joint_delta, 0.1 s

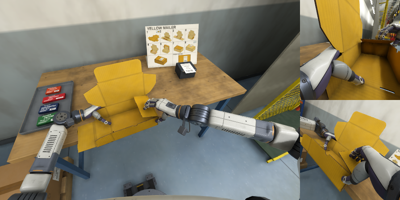R joints 49 53 -77 119 39 -15 33, 466 -24 87, 18 54 -82, 55 64 54, 71, tips 15 7 125, 20 92 125, 4 93 125, -12 89 122, -27 90 109. L joints 7 28 -1 88 103 -63 -38, 517 192 31, -1 -79 -61, -79 38 -48, 88, tips 30 4 123, 21 -99 125, 4 -98 125, -12 -98 122, -28 -97 106. Torso joints 671. Base. Head -2 49. Camera 126 -4 580, 66 -2 -75, -3 -100 0

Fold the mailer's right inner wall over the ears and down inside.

R593473437507544391479482t500505500i501496500m500497500r500497500l500500500 L494491503491501501472508t483512496i500500500m500500500r500500500l500499499 B500500500
